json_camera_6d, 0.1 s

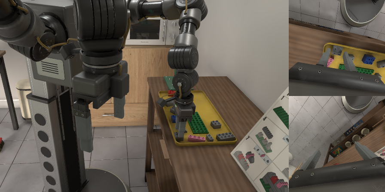R -77 59 493, -4 89 46, 38 -41 83, 110. L 134 130 977, -3 89 46, -9 -46 88, 41. Base. Camera 603, 4 -89 -46
{"right": {"position": [-0.077, 0.059, 0.493], "rotation": [-0.924, -0.205, 0.323, 0.381, -0.412, 0.828], "gripper": 0.110}, "left": {"position": [0.134, 0.130, 0.977], "rotation": [-0.995, 0.012, -0.098, -0.093, -0.460, 0.883], "gripper": 0.041}, "base": [0.000, 0.000, 0.000]}

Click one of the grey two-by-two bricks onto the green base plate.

{"right": {"position": [-0.077, 0.059, 0.493], "rotation": [-0.924, -0.205, 0.323, 0.381, -0.412, 0.828], "gripper": 0.110}, "left": {"position": [0.134, 0.142, 0.985], "rotation": [-0.996, 0.009, -0.092, -0.086, -0.461, 0.883], "gripper": 0.041}, "base": [0.000, 0.000, 0.000]}
